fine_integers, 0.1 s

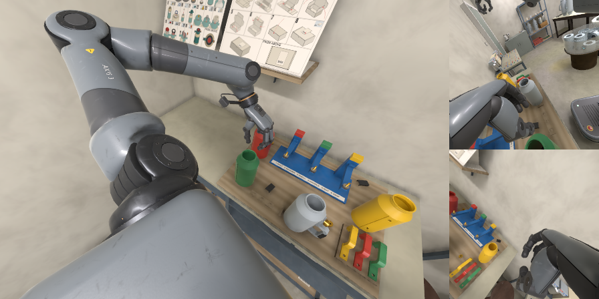R 589 -342 642, 0 -1 -100, 91 42 -1, 7, tips 17 30 107, 25 63 109, 6 44 75, -13 40 66. L 408 299 374, -13 -5 -99, -36 93 0, 31, tips 17 -23 124, 26 -70 124, 6 -70 124, -13 -40 66. Base. Head 53 50. Camera 97 63 782, 38 52 -76, 80 -60 0
58901,-34162,64228,-16905,-26477,105,702,1707,2975,10745,2541,6300,10915,560,4353,7459,-1312,4029,6634,40803,29908,37444,5547,-29546,337,3066,1670,-2310,12354,2566,-7033,12444,560,-7018,12433,-1312,-4030,6636,0,0,0,9314,8700

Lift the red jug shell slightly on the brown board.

58873,-34279,64222,-16916,-26482,87,691,1776,2919,10762,2570,6359,10924,560,4370,7431,-1331,4017,6585,40769,29833,37496,5546,-29554,317,3091,1678,-2291,12356,2530,-6959,12444,560,-6994,12430,-1320,-4029,6646,-1619,-76,1001,9307,8699
